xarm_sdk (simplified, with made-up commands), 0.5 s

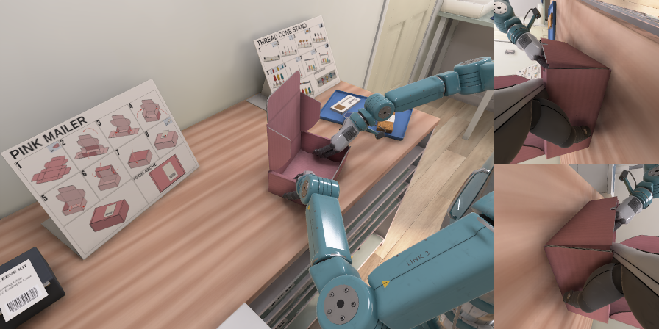R 547 -84 22, 67 9 -74, -15 99 -1, 8, tips 15 34 124, 20 56 123, 4 57 125. L 510 138 26, 65 9 -76, -16 99 -1, 10, tips 16 -34 124, 20 -61 124, 4 -58 124. Base. Camera 157 703 698, 51 -56 -65, -74 -67 0
right.set_servo_cartesian([547.1, -84.0, 22.5, -179.5, 42.5, -171.2])
right.set_gripper_position(67)
right.move_thumb(14.5, 33.9, 124.3)
right.move_index(20.2, 56.4, 123.1)
right.move_middle(4.4, 56.6, 125.0)
left.set_servo_cartesian([510.0, 138.4, 26.1, -179.0, 40.9, -170.4])
left.set_gripper_position(91)
left.move_thumb(16.4, -34.0, 124.3)
left.move_index(20.5, -60.8, 124.0)
left.move_middle(3.8, -57.9, 124.1)
base.move(0.0, 0.0, 0.0)

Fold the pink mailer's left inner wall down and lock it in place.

right.set_servo_cartesian([545.7, -87.4, 9.2, -179.9, 44.7, -171.0])
right.set_gripper_position(266)
right.move_thumb(14.8, 21.2, 123.5)
right.move_index(20.2, 70.1, 124.1)
right.move_middle(4.3, 69.5, 124.9)
left.set_servo_cartesian([510.6, 141.2, 9.5, -180.1, 45.0, -171.1])
left.set_gripper_position(265)
left.move_thumb(14.8, -22.3, 124.3)
left.move_index(20.5, -70.6, 125.0)
left.move_middle(3.8, -68.6, 125.0)
